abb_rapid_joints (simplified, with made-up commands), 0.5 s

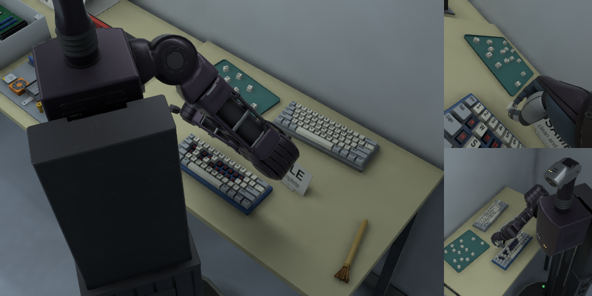R joints -36 36 -9 130 -15 -81 85, 245 -297 71, 0 0 -100, 61 -79 0, 4, tips 13 27 104, 13 51 105, 6 37 55, -8 35 49, -18 34 45. Torso joints 809. Base. Camera -781 -10 1260, 62 -18 -76, -31 -95 -2
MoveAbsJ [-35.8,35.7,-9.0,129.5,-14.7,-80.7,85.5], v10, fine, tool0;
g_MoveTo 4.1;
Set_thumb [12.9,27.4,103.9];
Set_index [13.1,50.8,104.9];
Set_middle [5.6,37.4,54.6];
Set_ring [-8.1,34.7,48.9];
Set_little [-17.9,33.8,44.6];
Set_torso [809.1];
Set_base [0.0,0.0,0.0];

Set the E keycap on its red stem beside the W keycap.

MoveAbsJ [-38.2,20.9,-5.9,131.2,-23.5,-80.9,77.6], v150, fine, tool0;
g_MoveTo 0.0;
Set_thumb [12.9,32.9,102.1];
Set_index [13.9,45.4,103.3];
Set_middle [5.5,36.9,54.9];
Set_ring [-8.2,34.9,48.6];
Set_little [-17.6,33.8,44.6];
